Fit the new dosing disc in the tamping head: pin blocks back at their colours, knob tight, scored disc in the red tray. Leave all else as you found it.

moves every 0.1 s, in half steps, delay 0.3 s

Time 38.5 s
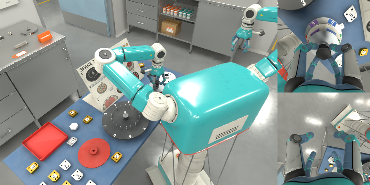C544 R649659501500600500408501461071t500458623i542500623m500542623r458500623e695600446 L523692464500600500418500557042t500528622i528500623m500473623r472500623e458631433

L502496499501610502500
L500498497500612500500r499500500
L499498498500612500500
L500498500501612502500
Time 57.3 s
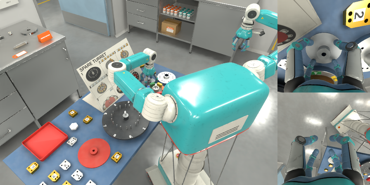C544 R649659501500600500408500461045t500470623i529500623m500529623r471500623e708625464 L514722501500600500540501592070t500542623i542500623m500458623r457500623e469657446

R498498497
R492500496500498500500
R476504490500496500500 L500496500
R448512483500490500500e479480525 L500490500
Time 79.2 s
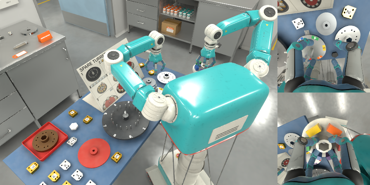C544 R596676481500600500480500402034t500476623i524500622m500524622r477500622e665612498 L524688492500600499499501600070t500542623i542500623m500458623r458500623e467639443

Ri461502471m503463473r536502476 L561536550503508500500
Ri461502471m503463473r536502476 L543554535500508500500
Ri461502471m503463473r536502476 L524568520
Ri461502471m503463473r536502476 L511574509
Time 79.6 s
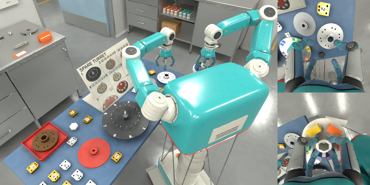C544 R596676481500600500480500402034t500476623i524500622m500524622r477500622e665612498 L543693508500600500509500600070t500542623i542500623m500458623r458500623e492642456

Ri461502471m503463473r536502476 L504560502
Ri461502471m503463473r536502476 L500538497
Ri461502471m503463473r536502476 L500518497
Ri461502471m503463473r536502476 L499506498
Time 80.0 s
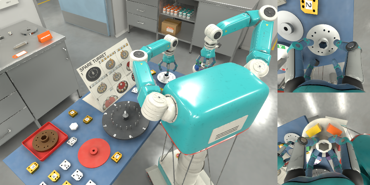C544 R596676481500600500480500402034t500476623i524500622m500524622r477500622e665612498 L546707511500600499511501599070t500542623i542500623m500458623r458500623e497649458

Ri461502471m503463473r536502476
Ri461502471m503463473r536502476 L500498497
Ri461501471m503463473r536502476
Ri461501471m503463474r536502476
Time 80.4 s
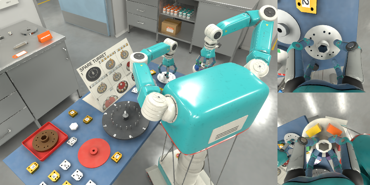C544 R596676481500600500480500402034t500476623i524500622m500524622r477500622e665612498 L546711511500600499511501599070t500542623i542500623m500458623r458500623e497652458

Rt501526485i461501471m503463474r536502476
Ri461501471m503463474r536502476
Ri461501471m503463474r536502476
Ri461501471m503463474r536502476
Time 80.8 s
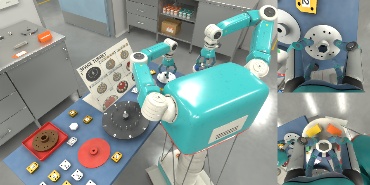C544 R596676481500600500480500402034t500476623i524500622m500524622r477500622e665612498 L546712511500600499511501599070t500542623i542500623m500458623r458500623e497652458

Ri461501471m503463474r536501476 Lt500496500i496500500m500504500r504500500
Ri461501471m503463474r536501477 L499502498t500495500i495500500m500505500r505500500
Ri461501471m503463474r536501477 L499510498m500505500r505500500
Ri461501471m503463474r536501476 L498524497t500495500i495500500m500505500r505500500
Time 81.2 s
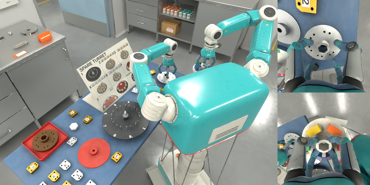C544 R596676481500600500480500402034t500476622i524500622m500524622r477500622e665612498 L546711511500600499511501599069t500541623i542500623m500458623r459500623e497652458

Ri461501471m503463474r536501476 L499532496t500496500i495500500m500505500r505500500
Ri461501471m503463474r536501476 L499526496t500495500m500505500r505500500
Ri461501471m503463474r536501476 L500514497t500496500i495500500m500505500r505500500
Ri461501471m503463474r536501476 Lt500496500i495500500m500505500r505500500
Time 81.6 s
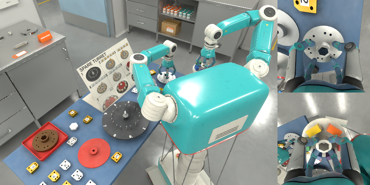C544 R596676481500600500480500402034t500476622i524500622m500524622r477500622e665612498 L546717510500600499511501599057t500535623i536500623m500464623r465500623e497655458

Ri461501471m503463474r536501476 Lt500496500m500505500r505500500
Ri461501471m503463474r536501476 Lt500496500i496500500m500505500r505500500
Ri461501471m503463474r536501476 Lt500496500i496500500m500505500r505500500
Ri461501471m503463474r536501476 Lt500496500i496500500m500506500r505500500
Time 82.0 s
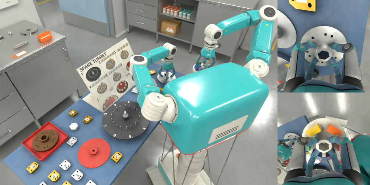C544 R596676481500600500480500402034t500476622i524500622m500524622r477500622e665612498 L546719510500600499511501599047t500530623i531500623m500470623r470500623e497656458

Ri461501471m503463474r536501476 Lt500496500i496500500m500506500r505500500
Ri461501471m503463474r536501476 Lt500500501i496500500m500501500r503500500
Ri461501471m503463474r536501476 Lt500495498i493500498m500509497r508500497
Ri461501471m503463474r536501476 Lt500484493i477500490m500525488r524500488
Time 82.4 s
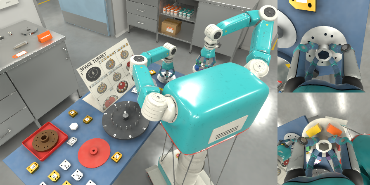C544 R596676481500600500480500402034t500476622i524500622m500524622r477500622e665612498 L546719510500600499511501599039t500526623i527500623m500474624r474500623e497656458

Ri461501471m503463474r536501476 Lt500473485i465500478m500537476r536500476
Ri461501471m503463474r536501476 L499492498t500471483i462500474m500540471r539500472
Ri461501471m503463474r536501476 L499482498t500472483m500539472
Ri461501471m503463474r536501476 L499456498r538500473
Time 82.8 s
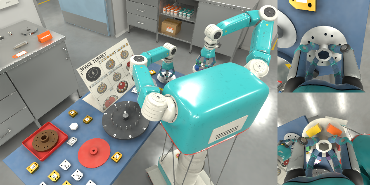C544 R596676481500600500480500402034t500476622i524500622m500524622r477500622e665612498 L546719510500600499511501599035t500525623i525500623m500476623r477500623e497656458

Ri461501471m503463474r536501476 L502424499
Ri461501471m503463474r536501476 L503392498
Ri461501470m503463474r536501476 L504374495
Ri461501470m503463474r536501476 L497376490
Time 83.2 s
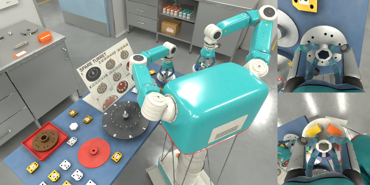C544 R595676482500600500480500402034t500476622i524500622m500524622r477500622e665612498 L545713511500600499511501599034t500524622i525500622m500477623r477500623e496653458

Ri461501470m503463474r536501476 L491390481
Ri461501471m503463474r536501476 L483418460
Ri461501471m503463474r536501476 L476438443
Ri461501471m503463474r536501476 L466460426
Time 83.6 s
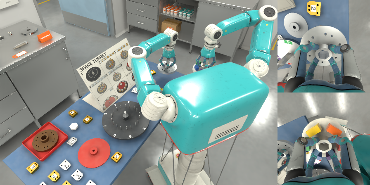C544 R596676482500600500480500402034t500476622i524500622m500524622r477500622e666611498 L545692509500600499511501599034t500524622i525500622m500477623r477500623e496643457

Ri461501471m503463474r536501476 L458472412
Ri461501471m503463474r536501476 L455484404500498500500
Ri461501471m503463474r536501476 L454486403
Ri461501471m503463474r536501476 L455488404
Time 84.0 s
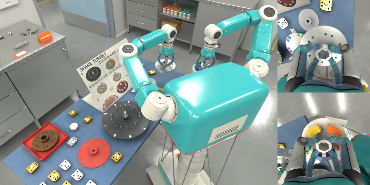C544 R596676482500600500480500402034t500476622i524500622m500524622r477500622e665612498 L537683494500600500511500599034t500524622i525500622m500477623r477500623e480636450

Ri461501471m503463474r536501476 L456488406500498500500
Ri461501471m503463474r536501476 L461490417
Ri461501471m503463474r536501476 L471490437
Ri461501471m503463474r536501476 L483498460
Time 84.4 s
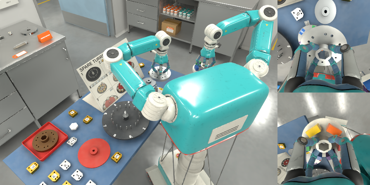C544 R596676482500600500480500402034t500476622i524500622m500524622r477500622e666612498 L527683473500600500509500600034t500524622i525500622m500477623r477500623e464635439

Ri461501471m503463474r536501476 L495504479
Ri461501471m503463474r536501476 L500502493
Ri461501471m503463474r536501476 L502494496
Ri461501471m503463475r536501476
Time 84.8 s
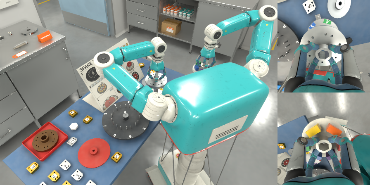C544 R596676482500600500480500402034t500476622i524500622m500524622r477500622e665612498 L523684464500600500509500600034t500524622i525500622m500477623r477500623e458635434

Ri461501471m503464475r536501476
Ri461501471m503463475r536501476 L502488499
Ri461501471m503463475r536501476
Rm503463475r536501476
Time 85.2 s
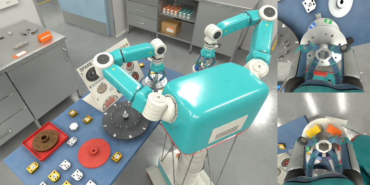C544 R596676482500600500480500402034t500476622i524500622m500524622r476500622e665612498 L523686464500600500509500600034t500524622i525500622m500477623r477500623e457636434

Rm503463475r536501476
Rm503463475r536501476
Rm503463475r536501476
Rm503463475
Rm503464475 L502490496
Rm503464475 L502498496
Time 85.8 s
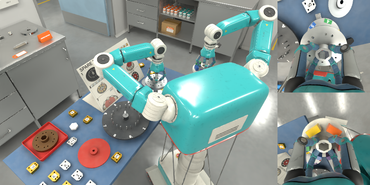C544 R596676482500600500480500402034t500476622i524500622m500524622r476500622e665612498 L522686464500600500509500600034t500524622i525500622m500477623r477500623e457636434

Rm503464475 L502514496
Rm503463475 L501526494
Rm503463475 L502530493
Rm503464475 L502526496
Rm503464475 L502522496
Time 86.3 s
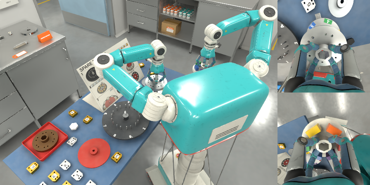C544 R596676482500600500480500402034t500476622i524500622m500524622r476500622e665612498 L523690464500600500509500600034t500524622i525500622m500477623r477500623e457639434

Rm503464475 L502518496
Rm503464475 L502522496
Rm503464475 L502528496
Rm503464475 L502532496
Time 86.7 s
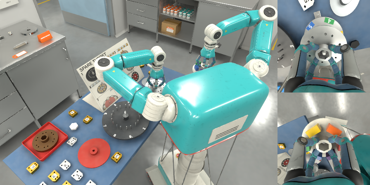C544 R596676482500600500480500402034t500476622i524500622m500524622r476500622e665612498 L523698463500600500509500600034t500524622i525500622m500477623r477500623e457644435

Rm503464475 L501532494
Rm503464475 L501530494
Rm503464475 L501528494
Rm503464475 L501518494
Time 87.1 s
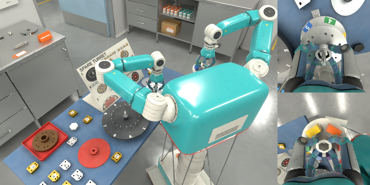C544 R596676482500600500480500402034t500476622i524500622m500524622r476500622e665612498 L523706464500600500509500600034t500524622i525500622m500477623r477500622e457648435

Rm503464475 L502504496
Rm503464475
Rm503464475
Rm503464475
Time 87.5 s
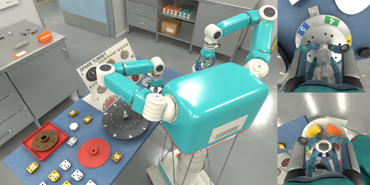C544 R596676482500600500480500402034t500476622i524500622m500524622r476500622e665612498 L523714464500600500509500600034t500524622i525500622m500477623r477500622e457653435

Rm503464475
Rm503464475
Rm503464475
Rm503464475
Rm503464475
Rm503464475 L501504494t500478489i469500483m500531482r530500482
Rm504464475 L499502496t500492497i488500496m500512496r512500496
Rm504464475 L499500496t500501500i501500500m500499500r499500500
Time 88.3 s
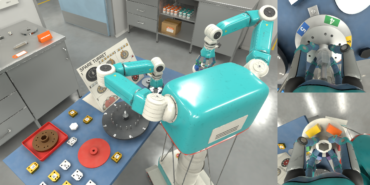C544 R596676482500600500480500402034t500476622i524500622m500524622r476500622e665612498 L523714464500600500509500600034t500524622i525500622m500477623r477500622e457653436

Rm504464475 L500496497t500502500i502500500m500498500r498500500
Rm504464475 L500488497t500503500i503500500m500497500r497500500
Rm504464475 L500464497t500503500i503500500m500497500r497500500
Rm504464475 L500436497t500510500i510500500m500489500r489500500e498458497
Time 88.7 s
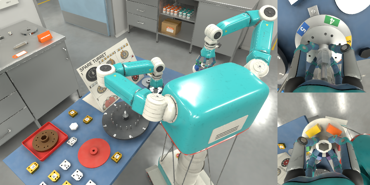C544 R596676481500600500480500402034t500476622i524500622m500524622r476500622e665612498 L523714464500600500509500600038t500526623i527500623m500475623r476500623e457654435

R495494496m504464475 L500414497t500508500i508500500e500442493
R485494496m504464475 L499404496
R459494495500504500500m504464475 L495414496
R432494492m504464475 L488432494
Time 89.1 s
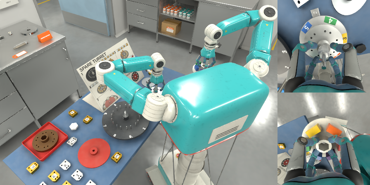C544 R595676481500600500480500402034t500476622i524500622m500524622r476500622e665611498 L523702463500600500509500600054t500535623i534500623m500467623r467500623e457645435

R407494488500506500500m504464475e398482513 L471456487
R394494483500508500500m504464475e385482505 L452474478
R392494477503508500500m504464475 L429488467
R391494476503506500500m504464475 L413494462
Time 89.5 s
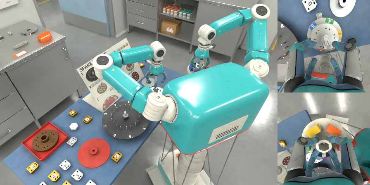C544 R581676480500600499477499403034t500476622i524500622m500524622r476500622e649609501 L520687462500600500509500600060t500536623i536500623m500463623r464500623e455637431

R391492473501506502500m504464475 L405496458
R392494470500508500500m504464475 L405498458
R395494468500508500500t501527485m504464476 L408498458
R396494467501506502500m504464476 L407498457
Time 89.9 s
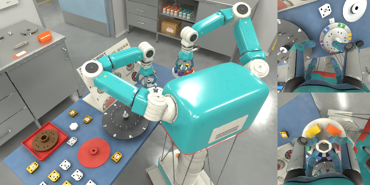C544 R560676476501600500473501404034t500476622i524500622m500524622r476500622e630608500 L505686456500600500509500600060t500536623i536500623m500463623r464500623e446637419

R399494467501506502500m504464475 L405498458
R406498470501506502500m504464475 L406496460
R428510476500504503500m504464475 L414496464
R454524484500504503500m504464475 L429498467
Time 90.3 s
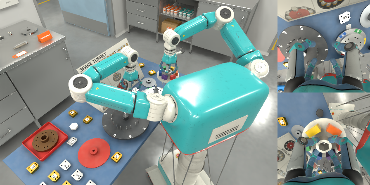C544 R537676469501600500468500405034t500476622i524500622m500524622r476500622e607609493 L484686447500600500509500600060t500536623i537500623m500463623r464500623e438637395

R475530493m504464475 L449496478
R490526497m504464475 L467496485
R500514500m504464475 L481496491
R503504498m504464475 L494498495
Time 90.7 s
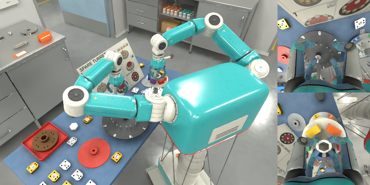C544 R523681465500600500464500407034t500476622i524500622m500524622r476500622e591615485 L465686439501600500509500600060t500536623i537500623m500463623r464500623e438634372

R502496499500500500500m504464475
Rm504464475 L500498497501500502500
Rm504464475
Rm504464475 L502496499
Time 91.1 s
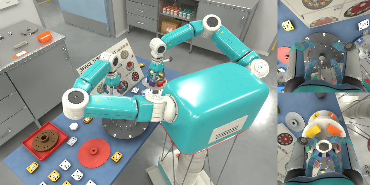C544 R522684465500600500464500407034t500476622i524500622m500524622r476500622e590617485 L463686438501600500509500600060t500536623i537500623m500463623r464500623e438633370

Rm504464475
Rm504464475
Rm504464475
Rm504464475
R500496497m504464475
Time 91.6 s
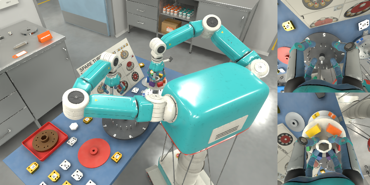C544 R522684465500600500464500407034t500476622i524500622m500524622r476500622e590617485 L463686438500600500509500600060t500536623i537500623m500463623r464500623e438633370

R500498497m504464475
R502504499m504464476
R503520498500502500500m504464476
R503536498500504500500m504464475r536500475
R503540498m504464475
R500534497m504464476
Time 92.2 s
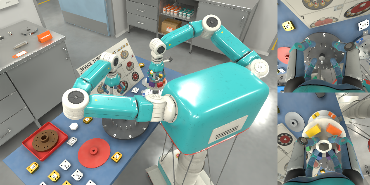C544 R522686465500600500464500407034t500476622i524500622m500524622r476500622e590618486 L463686438500600500509500600060t500536623i537500623m500463623r464500623e438633370

R500526497m504464476
R502522499m504464476
R502518499m504464476
R500518497m504464476
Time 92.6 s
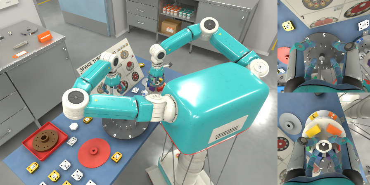C544 R523694465500600500463500407034t500476622i524500622m500524622r476500622e589621486 L463686438500600500509500600060t500536623i537500623m500463623r464500623e438633370

R500516497m504464476
R500514497m504464476
R500510497m504464476
R500506497m504464476e499514506
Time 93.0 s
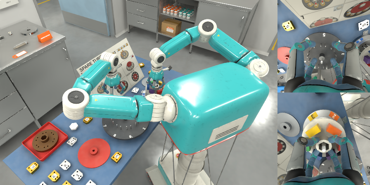C544 R523700465500600500463500407034t500476622i524500622m500524622r476500622e588624487 L463686438500600500509500600060t500536623i537500623m500463623r464500623e438633370

Rm504464476
Rm504464476
R500498497m504464476
Rm504464476
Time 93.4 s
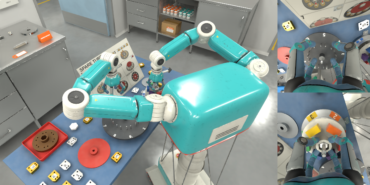C544 R523703465500600500463500407034t500476622i524500622m500524622r477500622e587627487 L463686438500600500509500600060t500536623i537500623m500463623r464500623e438633370

Rm504464476
Rm504464476
Rt501527484m504464476
Rm504464476
R500500497t500521489i469500481m502471484r529500483 Lt500502500i502500500m500498500r498500500
R500498497t500507497i488500495m501489496r511500496
Rt500499500i501500500m500501500r499500500 Lr498500500
Rt500498500i502500500m500502500r498500500
R502498499t500497500i503500500m500503500r497500500
R502494499t500497500i503500500m500504500r497500500
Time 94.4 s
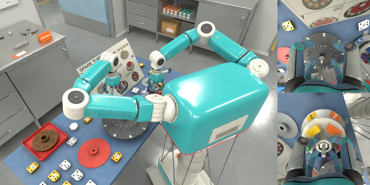C544 R522703465500600500463500407037t500475623i525500622m500525622r475500623e587627487 L463686438500600500509500600063t500538623i538500623m500462623r462500623e438633370

R502484499t500488500i513500500m500514500r486500500
R500462497t500486501i516500501m500519501r481500500
R502440499i512500500m500513500r487500500
R504428502t500494500m500506500 L505498504
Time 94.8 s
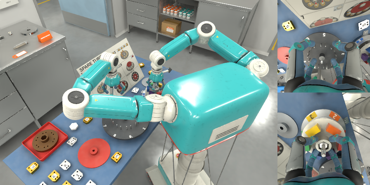C544 R523703464500600500463500407043t500471623i528500622m500528622r472500623e587626488 L463686438500600500509500600063t500538623i538500623m500462623r462500623e438633370

R511428505i502500500m500501500r499500500 L511498512
R527446510 L528498532500502500500e495506551
R546468519 L545500551
R568484529 L559502571500504500500
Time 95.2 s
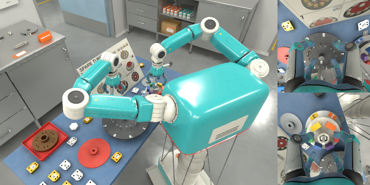C544 R523690465500600500463500407070t500458623i541500623m500542623r458500623e590621487 L463686439500600500509500600063t500538623i538500623m500462623r462500623e438633370

R588494535 L566502580500504500500
R597498538 L571502584500504500500
R598498540 L570502583500504500500
R597496538 L569502581500504500500e537506609
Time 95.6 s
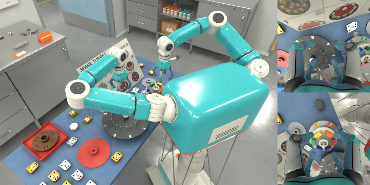C544 R537684471500600500463500407071t500458623i542500623m500542623r458500623e604614494 L475687454500600500512500599063t500538623i538500623m500462623r462500623e437638393

R597496538 L570502583500506500500e547504605
R597498538 L570500583503506500500
R594498538 L569500581503504500500
R594496538 L569500581502504499500
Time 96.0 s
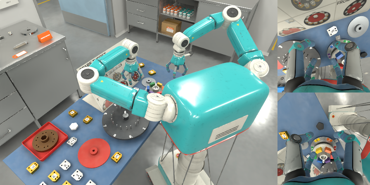C544 R559684480499600500463500407071t500458623i542500623m500542623r458500623e626612501 L490688472500600499515501599063t500538623i538500623m500462623r462500623e445640417

R599498537 L569504581500504500500
R597496538 L562514571501504502500
R594496538e604508483 L550528558503504500500
R594496538e603510475 L534548540
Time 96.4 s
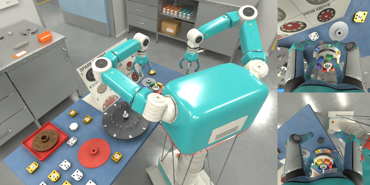C544 R580684489500600500463500407071t500458623i542500623m500542623r458500623e649614503 L505689491500600499519501598063t500538623i538500623m500462623r462500623e459642436

R594498538e601516469 L523568525
R586500534e588520465 L512578513
R574496530500500500500e573516464 L502576503
R554496520 L499560498
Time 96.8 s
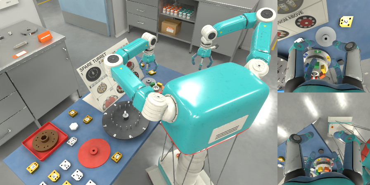C544 R598684496500600500463500407071t500458623i542500623m500542623r458500623e667616500 L513697500500600500520500598063t500538623i538500623m500462623r462500623e467645444

R535496511 L500538497
R520498507 L502518499
R510498503 L500506497
hold
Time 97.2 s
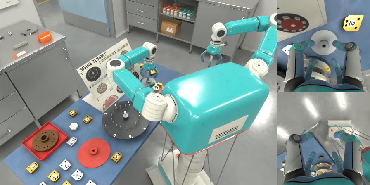C544 R613684503500600500463500407071t500458623i542500623m500542623r458500623e684620491 L514713501500600500520500598063t500538623i538500623m500462623r462500623e468655445

hold
hold
hold
hold
L500502500t500495500i495500500m500505500r505500500
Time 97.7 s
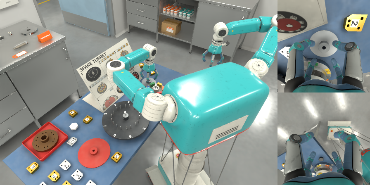C544 R615684503500600500463500407071t500458623i542500623m500542623r458500623e685620491 L514714501500600500520500598063t500538623i538500623m500462623r462500623e468655445

L500510500
L502526499m500505500r505500500
L500536500t500496500i495500500m500505500r505500500
L500528500t500496500i495500500m500505500r505500500
L502514499t500496500i495500500m500505500r505500500
